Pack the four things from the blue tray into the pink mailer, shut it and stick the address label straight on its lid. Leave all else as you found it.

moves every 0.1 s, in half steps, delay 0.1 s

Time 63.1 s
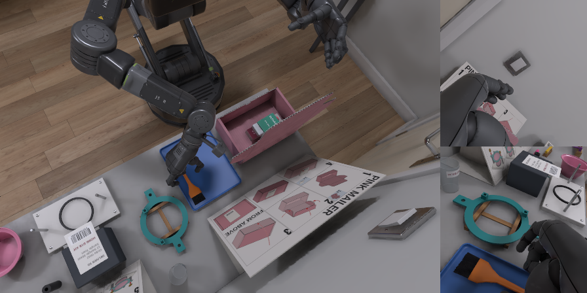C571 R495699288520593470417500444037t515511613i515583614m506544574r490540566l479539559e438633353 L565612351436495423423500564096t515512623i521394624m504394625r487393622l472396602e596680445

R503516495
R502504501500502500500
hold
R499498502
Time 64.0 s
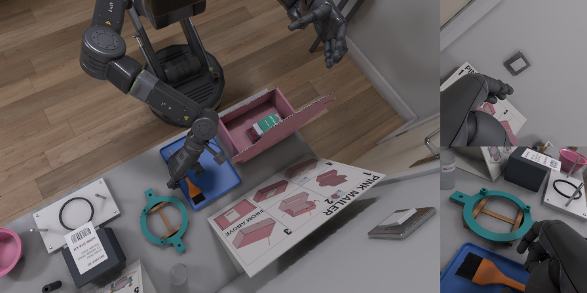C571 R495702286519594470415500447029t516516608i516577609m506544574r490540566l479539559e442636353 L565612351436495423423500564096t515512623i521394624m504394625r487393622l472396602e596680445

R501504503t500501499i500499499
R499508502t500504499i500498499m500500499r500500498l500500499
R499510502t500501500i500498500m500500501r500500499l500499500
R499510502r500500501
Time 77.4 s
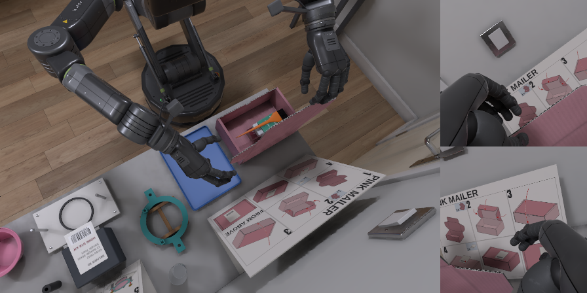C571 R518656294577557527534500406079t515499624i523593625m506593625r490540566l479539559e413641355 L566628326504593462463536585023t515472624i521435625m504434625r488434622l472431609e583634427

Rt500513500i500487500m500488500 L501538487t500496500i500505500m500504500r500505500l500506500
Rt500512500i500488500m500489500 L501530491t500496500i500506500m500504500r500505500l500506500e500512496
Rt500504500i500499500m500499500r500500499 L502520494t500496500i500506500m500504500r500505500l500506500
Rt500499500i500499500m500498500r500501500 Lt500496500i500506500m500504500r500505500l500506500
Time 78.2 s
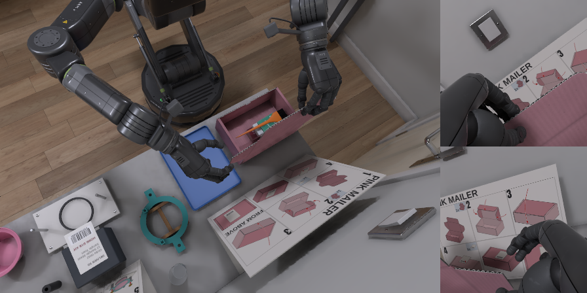C571 R518656294577557528534500406043t515517624i523576625m506575625r490541566l479539560e413641355 L567637322504593462463536585004t515464625i521446626m504444625r488446622l472445610e583638426

Rt500504500i500498500m500497500r500499500l500499500 L488502523486500491500m500505500
Rt500499500i500499500m500501500r500500501l500500501 L481504533478502486500t500495499i500504499m500499500r500503500l500503500
Ri500499500m500501500 L477506540473502483500t501489497i499506498m500499499
L476508542471502482500t501485495i499508497m500500498
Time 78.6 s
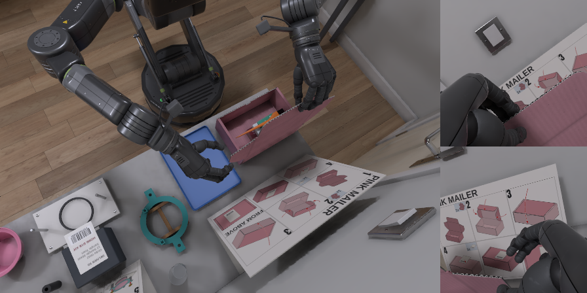C571 R518656294577557528534500406037t515521624i523574625m506573625r490540566l479539559e413641355 L565637325509588454465546582002t515464625i521446626m504448625r487449622l472447610e588642429

L478510538471502482500t501487496i499509497m500501499
L480514535470502481500r500503499
L482516531470502481500i500510497e523536527
L483520530471502479500l501501499
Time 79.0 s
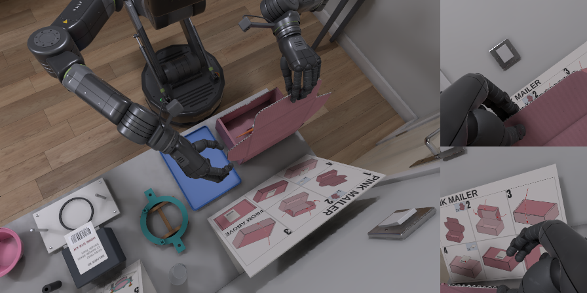C571 R518656294577557528534500406039t515520624i523574625m506575625r490540566l478539559e413641355 L560639332519575436474566570000t516461624i521445626m504447624r487451622l472449610e594650435

L486524526472502480500
L489528521472502480500
L491530518472502480500
L493536515472502477500
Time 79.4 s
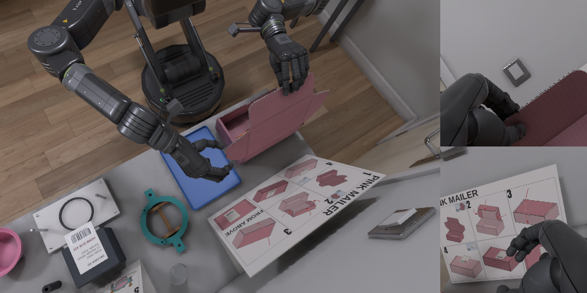C571 R518656294577557527534500406039t515520624i523574625m506575625r490540566l478539559e414641355 L557641337527556422485583554000t516461624i522445627m504447624r487452622l472450609e598657439

L494540513472500477500e504552517
L496542510472500477500t499490497m500502500r501502499
L498542506473500478500
L501544503474500477500
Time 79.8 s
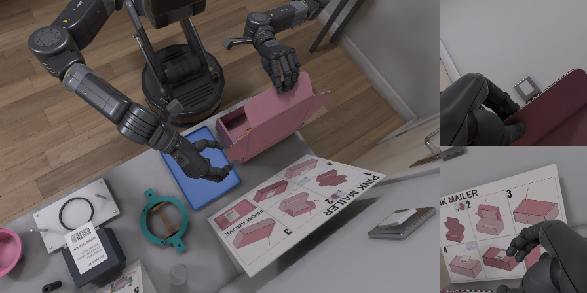C571 R518656294577557528534500406039t515520624i523574625m506575625r490540566l478539559e414641355 L555646340533534412499593536000t516459624i522444627m504447624r487451622l473450609e599667443

L503546499474500477500t499492497i498512495m500502499r501504498
L506548494476500475500e492540509
L510550488477498476500e491532504
L512542484482498479500
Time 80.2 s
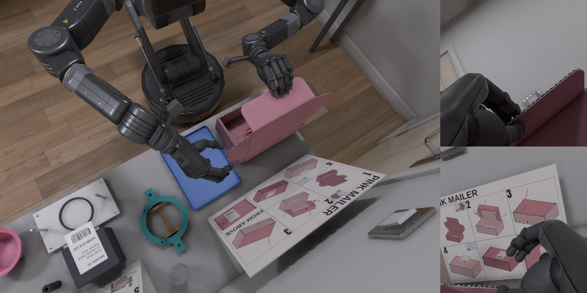C571 R518656294577557528534500406039t515520624i523574625m506575625r490540566l478539559e414641355 L555654341536511408514597517000t516460624i522445626m504448624r487452622l473450609e598677446

L511534486488498485500
L509520489494498491500t500489496i499510496r500501499
L506512494
hold
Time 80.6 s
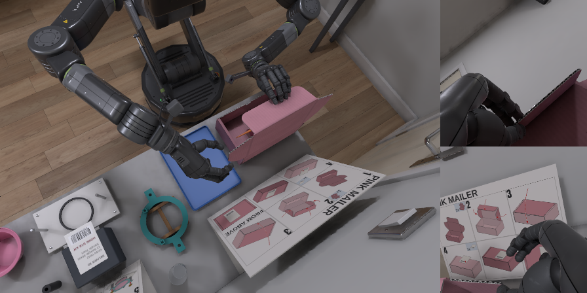C571 R518656294577557528534500406039t515520624i523574625m506575625r490540566l478539559e414641355 L557659338538497407525597507000t515461625i521445626m504448624r488452621l473450609e596681445

hold
L501498503500500500500
hold
hold
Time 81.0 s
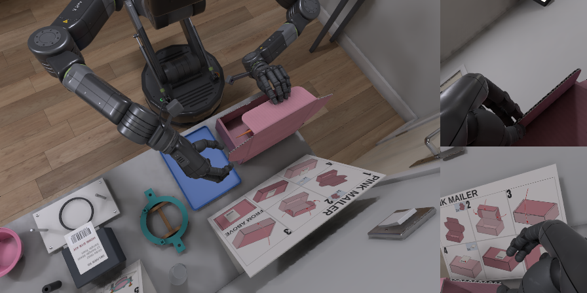C571 R518656294577557528534500406039t515520624i523574625m506575625r490540566l478539559e414641355 L556659338537496407525597506000t515461624i521445626m504448624r487452621l473450609e596681445

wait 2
Lt500494498i499506498r500501500
Lt500499500i500501500m500501500r500501500
Lt500501500i500499500m500499500r500499500l500499500
Lt500501500i500499500m500498500r500498500l500498500
Lt500502500i500498500m500497500r500497500l500497500
Lt500503500i500498500m500497500r500497500l500497500
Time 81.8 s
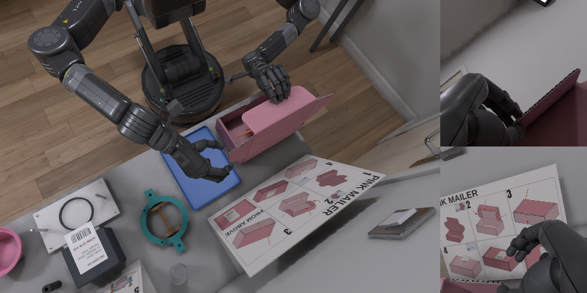C571 R518656294577557528534500406039t515520624i523574625m506575625r490540566l478539559e413641355 L556659339537496407525597506003t515462625i521442627m504446625r487450622l473449609e596681445

Lt500507500i500493499m500492500r499488501l499492500
Lt500512500i500488498m500487500r500482500l499483500
Lt500514500i500484497m501485499r501481500l499483501
Li500487497m501483499
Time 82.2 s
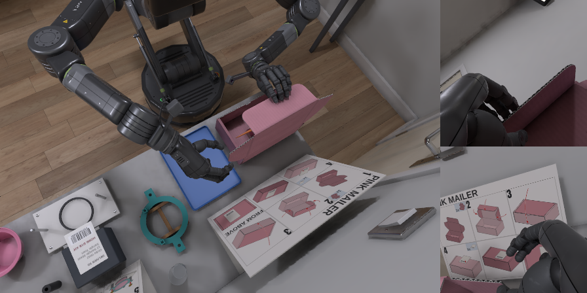C571 R518656294577557528534500406039t515520624i523574625m506575625r490540566l478539559e413641355 L557659338538496407525597506023t515471625i521431626m504434625r487435622l472436609e596681445

Lt500505500m501487500l501492500
Lm500493500
L501496503502500501500i500502500m499504501
L501496503505500503500i500504501m499507501
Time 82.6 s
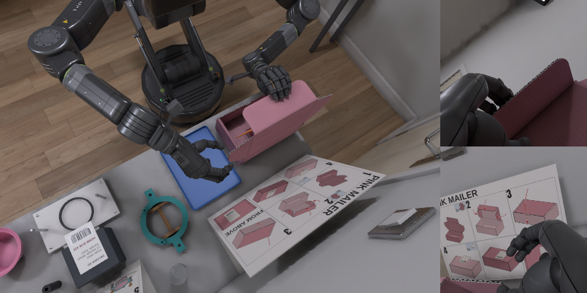C571 R518656294577557528534500406039t515520624i523574625m506575625r490540566l478539559e413641355 L557659338538497407525597507044t515479625i521420623m505420624r488427622l473425609e596681445

L501488506509500508500i500506502m500507501
L499472509515500514500i500507501
L499454513519500522500i500507501m500503500
L495444518524500525500i500506501e512460496
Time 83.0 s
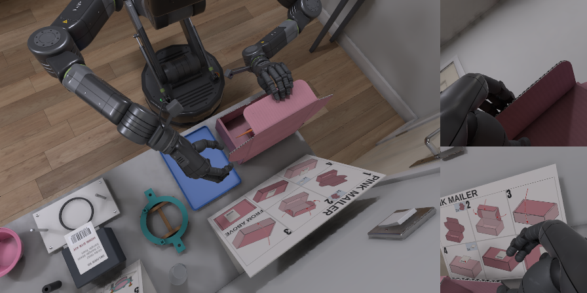C571 R518656294577557528534500406039t515520624i523574625m506575625r490540566l478539559e413641355 L556656339537507407518597515038t515479625i521424625m504427625r488427622l473425609e597680446

L496442526526500526500i500505500e515452495
L498442537526500526500i500503500e516450501
L508450550522502528500i500499500m500499500e521458516
L524460560518504531500i500498500e528464534
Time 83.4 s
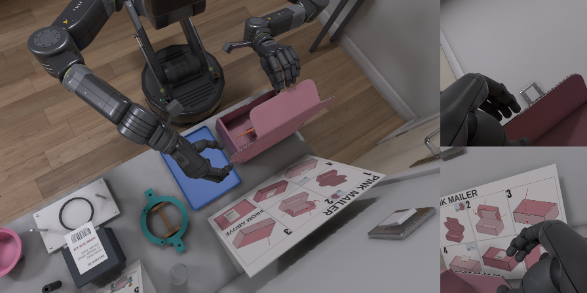C571 R518656294577557528534500406039t515520624i523574625m506575625r490540566l478539559e413641355 L556646344534530411500595532035t515479625i521430625m504428625r488427622l473425609e600671445

L539472565516504534500e533474552
L551478565515504536500e535480565
L557484562514504537500e534482574
L559490556514504537500e532484577
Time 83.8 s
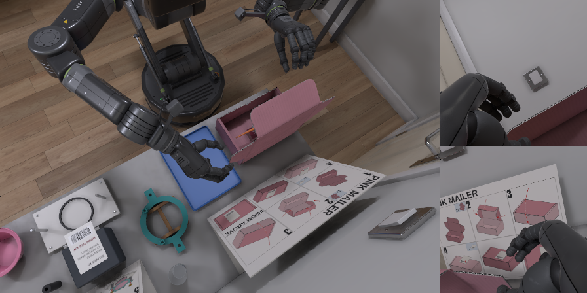C571 R518656294577557528534500406039t515520624i523574625m506575625r490540566l478539559e413641355 L564641357522547415480588544036t515479625i521428625m504427625r488427622l473425609e606665455

L560494547513504539500e526484575
L562500532513504539500
L565506517513506539500
R499498502 L567514507512506536500
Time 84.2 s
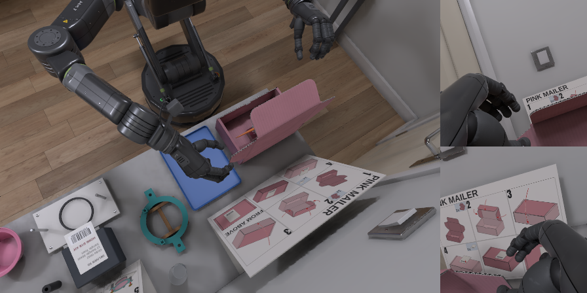C571 R518656294577557527534500406039t515520624i523574625m506575625r490540566l478539559e413641355 L576641365504559420459574553036t515479625i521428625m504427625r488427622l473425609e612662470

L567516502513504536500
L566516501514504537500
L566516501514504537500
L567516500512504536500
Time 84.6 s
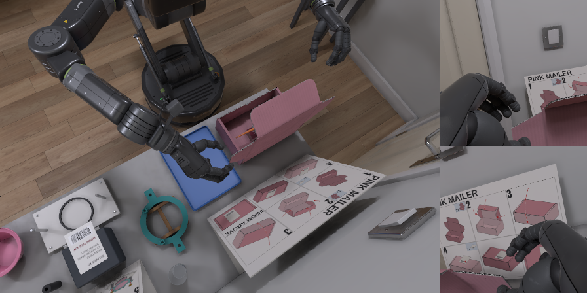C571 R518656294577557528534500406039t515520624i523574625m506575625r490540566l478539559e413641355 L589645365485566426444555561036t515479625i521428625m504427625r488427622l473425609e614661480

L563518495512504536500e502490515
L556520486511504538500
L547520475511504538500
L540524464514506537500
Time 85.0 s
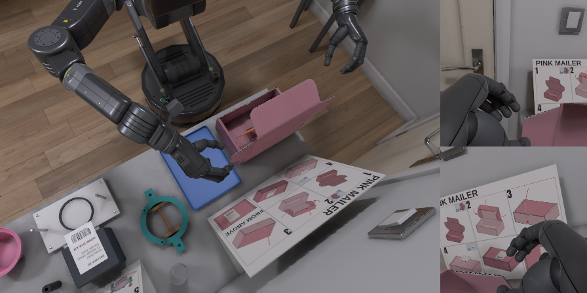C571 R518656294577557527534500406039t515520624i523574625m506575625r490540566l478539559e413641355 L601649363465566433434533567036t515479625i521428625m504427625r488427622l473425609e615659483

L535524456514506537500
L528522452514504535500
L520518453511502531500
L511510464507502523500
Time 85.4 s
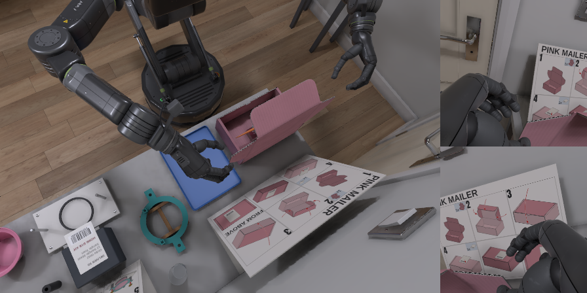C571 R518656294577557527534500406039t515520624i523574625m506575625r490540566l478539559e413641355 L607654354446561442431508572036t515479625i521428625m504427625r488427622l473425609e613660473

L505504477503500514500
L503500492501500506500
L501498498
hold
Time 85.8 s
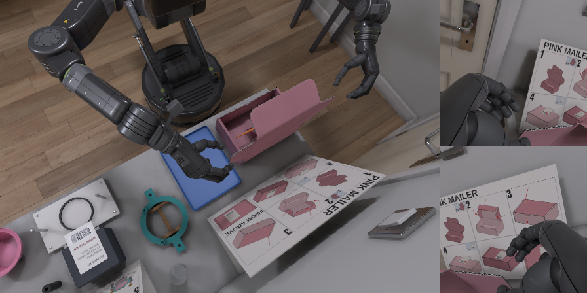C571 R518656294577557527534500406039t515520624i523574625m506575625r490540566l478539559e413641355 L608656349440557444432500573036t515479625i521428625m504427625r488427622l473425609e611661467

L499498502
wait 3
L497498501
hold
hold
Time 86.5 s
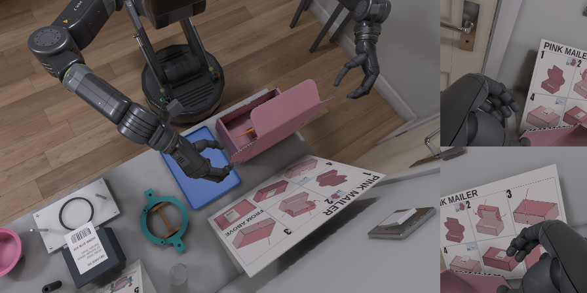C571 R518656294577557527534500406039t515520624i523574625m506575625r490540566l478539559e413641355 L607656349440557444431500573036t515479625i521428625m504427625r488427622l473425609e611661466

hold
R504502505t500504500i500496500m500496500 L493502500t500495500i500504500m500505500r500505500l500504500
R511508509m500495500 L486508496500498500500t500494500i500505500l500505500
R521516516t500504500i500496500 L475516487t500494500i500505500m500505500r500506500l500505500
R526522519t500503500i500496500m500495500 L470522481500498500500t500495500i500505500m500505500r500506500l500505500
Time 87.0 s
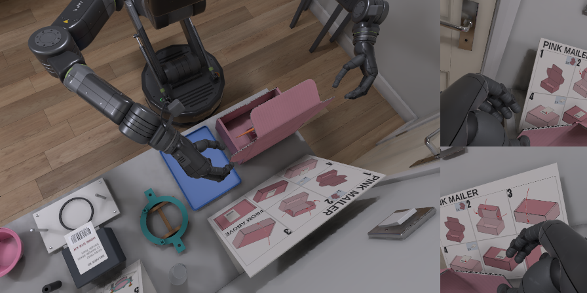C571 R519657295577557527534500406034t515522624i523571625m506571625r490540566l478539559e414642355 L606657348441557443431500572029t515475625i521431625m504431625r488430622l473428609e611661466

R529524518t500503500i500496500m500495500 L466526479500498500500t500495500i500505500m500505500r500506500l500505500
R528524515500502500500t500503500i500496500m500495500 L470524481t500495500i500505500m500505500r500506500l500505500e495504485
R525516513t500503500i500496500m500495500 L476516485t500495500i500505500m500506500r500506500l500505500
R517510511t500503500i500496500m500495500 L486508489t500495500i500505500m500505500r500506500l500505500
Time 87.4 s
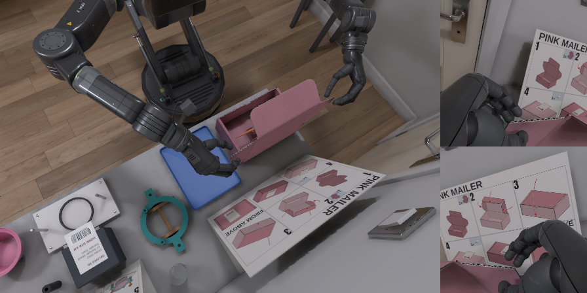C571 R525662298577557527533500406025t515526624i523566625m506566625r490540566l478539559e416642354 L600662344441557443430500571017t515469625i521437625m504437626r488438622l473434609e610663464

R507506507t500504500i500496500m500495500 L492506495t500495500i500505500m500506500r500506500l500505500
Rt500504500i500495500m500495500 Lt500495500i500506500m500506500r500506500l500505500
Rt500504500i500495500m500495500 Lt499494500i500506500m500506500r500504499l500505500
Rt500504500i500495500m500495500 Lt500500499i500506500m500506500r500500499l500505500
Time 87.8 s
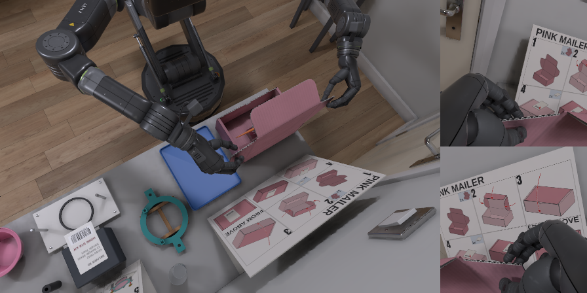C571 R527664299577557527533500406015t515530624i523561625m506559625r490540566l478539559e417642354 L598664342441557443430500571005t515464625i521443626m504444626r488444622l473440609e610663462

Rt500504500i500495500m500495500 Lt500495498i500502499m500501499r500502499l500507500
Rt500504500i500495500m500499500 L499498502500498500500t501489496i500503498m500501498
R500496504500504500500t500504500i500495500m500501500 L498498503500494500500t501484495i500504497m500502498r500502499
R497496508500512500500t500504500i500495500 L496498507500490500500t501484495m501503498r500503499
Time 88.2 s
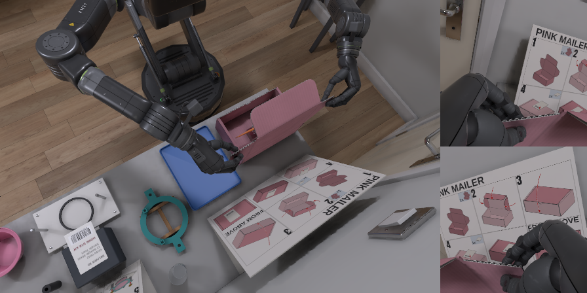C571 R527664299577557527533500406005t515535624i524555626m506555626r490540566l478539559e417642354 L598664342441557443430500571001t515463624i521448625m504446625r487444622l473448609e610664462

R496496514500520500500t500504500 L494498510500482500500t501486495i499505498m501504498
R493498519500528500500t500504500i500499499 L490498512500474500500i499506498m501505498
R493500522500532500500t500501500i499497499m500499499 L487498513500468500500m500505498r501505498
R494500525500534500500t500505498i499494498m500496498r500500499l501500499 L486498515500466500500
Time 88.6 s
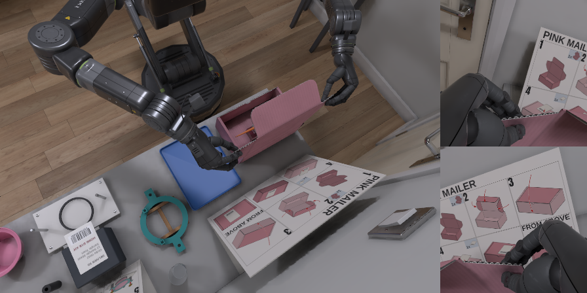C571 R527664300580557517520500402001t515538624i524552626m506557626r490540566l478539559e414636356 L597664343449557436422500563000t515461624i521448625m504446625r487443622l473449609e610663464

R495500523500534500500t501510496i498491497m500493497r500500497l501500497 L484498514500466500500
R498500522500536500500t501513495i498491497m500492497 L481498512502466501500
R499498523500534500500t502513495r500500497l501500497 L479500510502466501500
R500498526500532500500r500500497l501500498 L477500509500470500500e491498473
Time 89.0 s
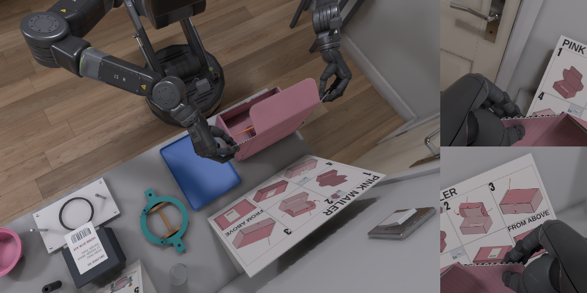C571 R526664304582558497496500400000t515539624i524551626m507556625r490540563l479539557e413633357 L595664346466558426409500542000t514461624i521449625m504446626r487443623l473449609e610665463

R503498528501528498500l500500498 L473500509499472502500
R507500533500524500500r500500497l500500498 L471500508499476502500
R512500534502522501500 L466500505502478501500
R514498535500520500500i497491496r500501497l500501498 L465500504502482501500
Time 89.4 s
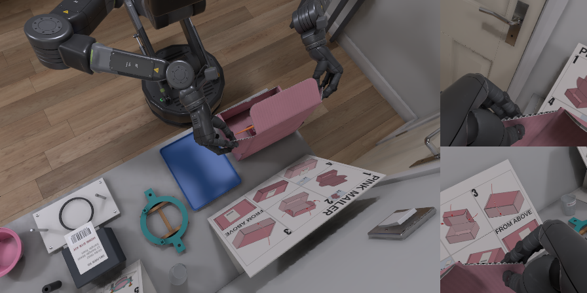C571 R525664308580557480476500403000t515540623i525551626m507555625r490540560l479539554e416633356 L592664348481557420403500523000t515460624i521447625m504446625r487445622l473449609e608665459

R518500535500516500500 L462498500500486500500
R519500533500512500500 L464500496500488500500
R523498531502510501500t503511496r500501499l500501499 L464498494500490500500
R525498528502508501500 L463498491502494501500t500489496m500503498r500499501
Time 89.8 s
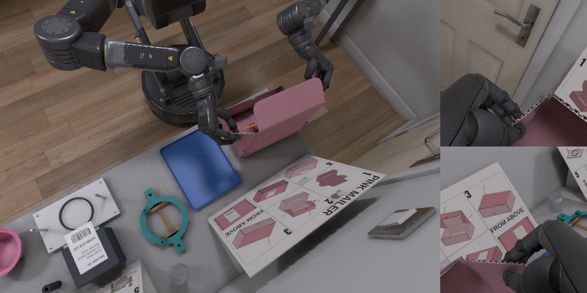C571 R527664313577557470464499407000t515540623i525552626m507555625r490541558l479540552e422632355 L587664348492557418401500510000t517460624i521444626m504447625r488448620l473449609e605665452

R528500527e540490497 L463500488502498501500e483494468
R528500523500502500500t501513495m499499499r499501499l500501499 L466500486e485494471
R529498521 L469500482e486496474
R532500520 L468502480t497490497r500501500
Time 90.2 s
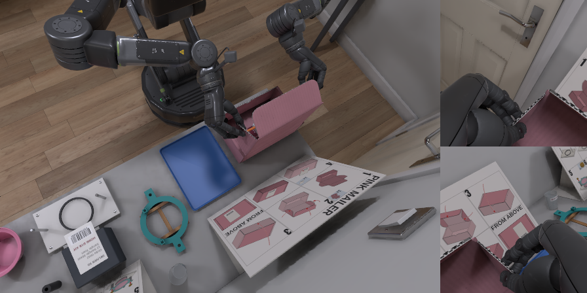C571 R531664316575557466459499409001t518538624i525556627m506552624r490542557l478541552e428630354 L582664347497557418400500504001t518460624i521442626m504446625r488447621l473449609e602664446

R531500518 L470502481
R526500514t496512496i495482494m500498499r500501499 L473502483t494490497
hold
Rt494512496 Lt492490496r500501500
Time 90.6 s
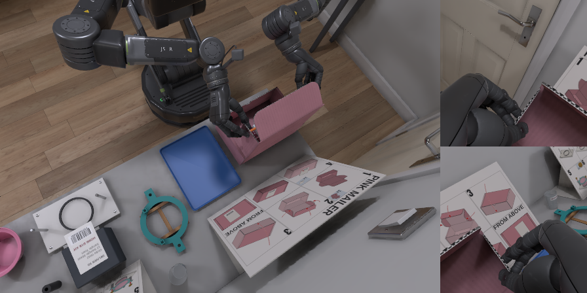C571 R534664317574557464457499410004t520539624i526561628m506555625r490542556l478542551e432630354 L580663345498557418400500503006t520460624i520437627m503442627r488448621l473449609e600663443

hold
hold
R510506518499492497500 L478508498498508499500
R506512525498492496500e493526493 L473514504495508497500
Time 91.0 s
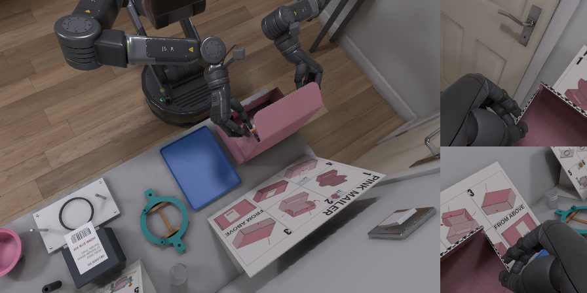C571 R534664318574557464457499410006t519537624i524562628m506555625r490543556l478542551e433630354 L580663345498557418400500502006t520460624i520437628m503442627r488449621l473449609e600663443

R499522535493490496500t494513495m500497499e489540491 L469524516492510495500
R495530542490490494500e486554489 L466532524487510494500
R491538544488492493500e488560490 L465540525486510491500
R492544542488492493500e489568491 L466544524486510491500
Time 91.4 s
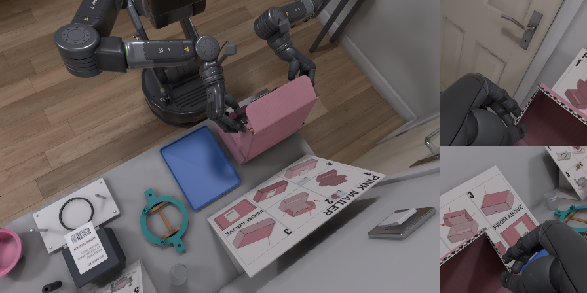C571 R531667323576551460457494410007t517537624i524562628m506556625r490543556l478542551e430636353 L576666350501551414400505502006t517461624i521437628m503442626r488449621l473449609e601667445

R491546537488492493500e485570493 L469548523488510493500t499486495r500501500
R489552533490492494500e483574497 L473552523490510494500
R488554526490492494500i496478493m500498499e477572499 L480554520493508493500
R487554520492492495500e476570504 L485554519493508493500
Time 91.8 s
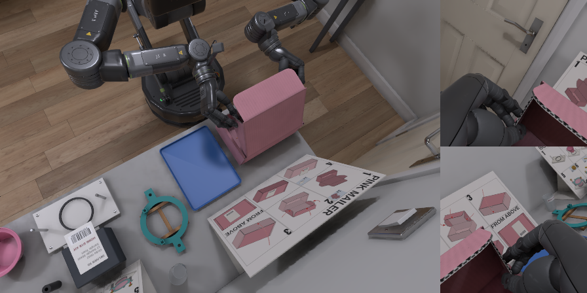C571 R527674328580541455456488411007t514537624i525562628m506555625r490543556l478542551e427649352 L573674356503541409401512502006t516461624i522437628m504444626r488450621l473449609e602674450

R490544515495492497500e480556506 L489544517493508496500
R494530513496494500500t501514496m501500501e485538505 L491530514497506498500t501486495m501505498r500501499
R498518511e493520503 L491516506500506500500
L492508502
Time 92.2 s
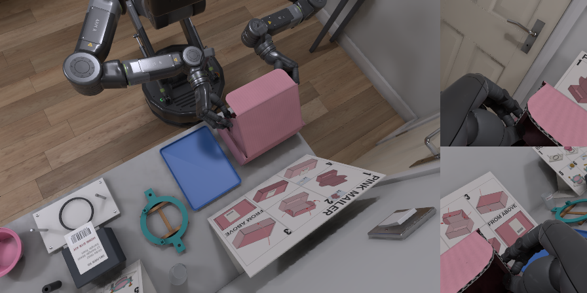C571 R525681330582535454457484411005t513537624i527560628m506554625r490543556l478542551e423660352 L572681359504536407401516502004t516460624i522438628m504444626r488451621l473449609e603679455

Rt503514495i494480493
Lt503486495
hold
Rt501507498i496490497 Lt502488496i499515495r500499501
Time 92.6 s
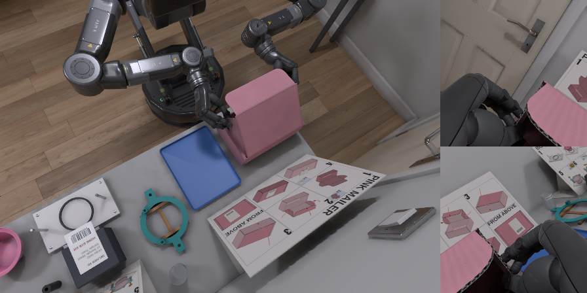C571 R524681330582535454457484411005t514537624i528560628m507555626r490543556l478542551e423661353 L572681359503535407401516502004t517460624i522438627m504444626r488451620l473449609e603679456

Rt499500500i499500500e499510502 Lt502489496i499514495m500505498
R505504503t499499500i500501500m500501500 L496504500
Rt499498500i500501500m500502500 Lt502490497i498513496
Rt499498500i499501500m500503500
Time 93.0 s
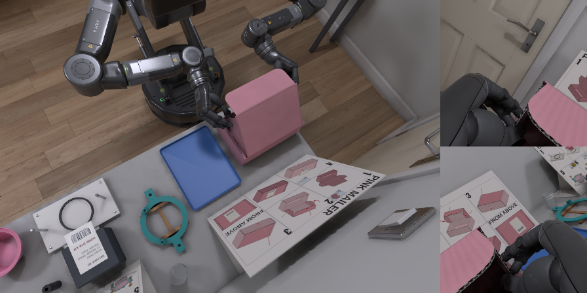C571 R525681331582535455458484411009t514535625i528563628m507555626r490543556l478542551e423662353 L572681359503536407401516503004t517460624i522438627m504444626r488450621l473449609e603679456

Rt500498500i499501500m500504500 Lt501491497m500504499
Rt500492500i499509499m500508500r500499504l500499503 Li499512497
Rt501491500i498511497m500510500 Li500511497
Rt501494499i497509496r500498507l501498506
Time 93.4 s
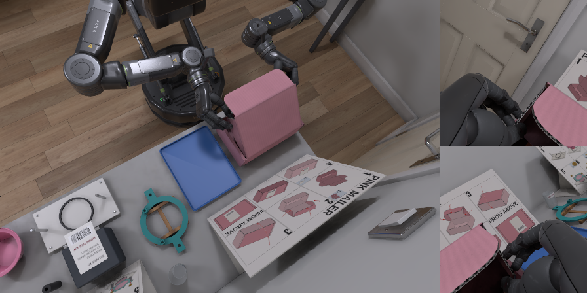C571 R525682331582536456459484410021t513530625i527570628m507562626r490542558l478541552e423662353 L572681359503536407401516503003t518460624i521440627m504444626r488450621l473449609e603679456

Ri496500495l500499503
Rt501500500i498495498m499501499r500500503l500500503 Lt500492497
R499498502i500494501r500500502l500500502
Ri501495502m499499499r500500502
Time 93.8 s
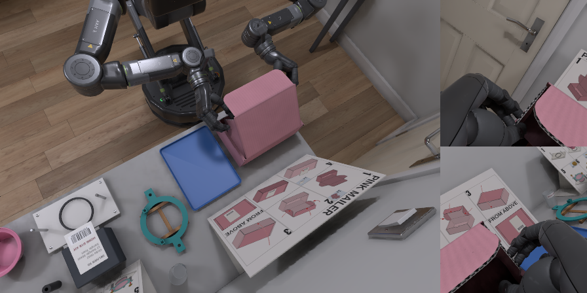C571 R525682331582537456459484410029t514526624i523572624m506568625r490541563l478540557e423662353 L572681359502536407401516503003t518460624i522440627m504445626r488450621l473449609e603679456

Ri500495501m500499500r500500502
Ri500495501r500500502l501500501
Ri500496500
Ri500496500
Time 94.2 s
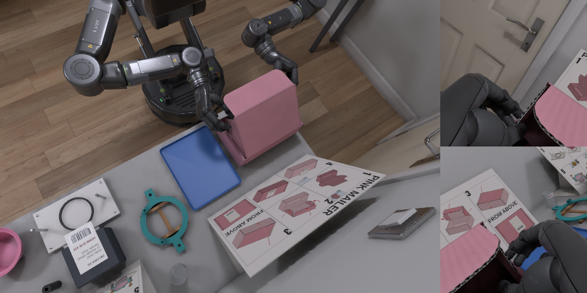C571 R525682331582537456459484410026t515526625i524568626m506567625r490541566l478540559e422662353 L572681359502536407401516503003t518460624i522440627m504445626r488450621l473449609e603679456

R497498501l500499501e496514502 L499502502
R494498501i499497499e492520505 L501502503
R492496505e492518505 L502500504
R490492512e491516504 L504500505
